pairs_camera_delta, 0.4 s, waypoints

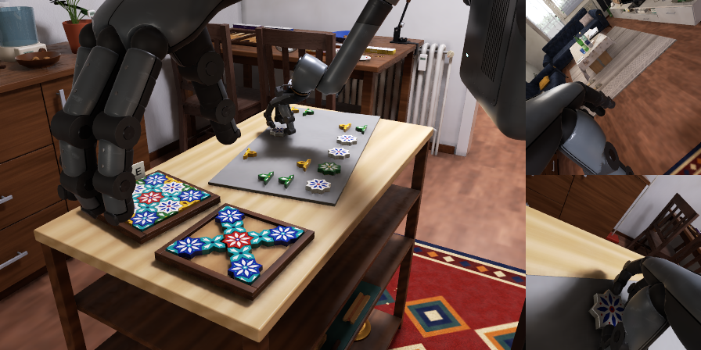R 52 -127 1383, 1 90 44, -50 -37 78, 26, tips 17 17 108, 27 75 109, 6 44 75, -13 40 67. L -65 -15 314, 1 90 43, 63 -34 69, 96, tips 17 13 122, 29 -106 123, 6 -107 125, -18 -107 121. Base. Camera 1285, -1 -90 -44

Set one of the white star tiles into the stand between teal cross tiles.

R: position x=-5 y=-14 z=-29 grip=-15 thumb thumb_x=+1 thumb_y=+7 thumb_z=-1 index index_x=+0 index_y=-6 index_z=-2 middle middle_x=+0 middle_y=+0 middle_z=-5 ring ring_x=+0 ring_y=+0 ring_z=-5 | L: position x=+0 y=+0 z=+0 rotation rx=-0.2 ry=+0.0 rz=+0.0 | base forward=+0 left=+0 turn_left=+0.0
